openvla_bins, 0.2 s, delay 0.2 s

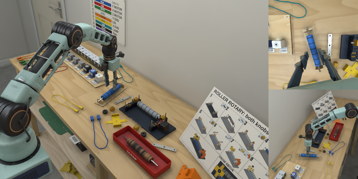R -133 -29 1485, -1 77 64, 82 37 -44, 44. Base. Camera 888, 2 -83 -56

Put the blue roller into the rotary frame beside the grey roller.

127 138 136 128 128 128 81 128 128 128
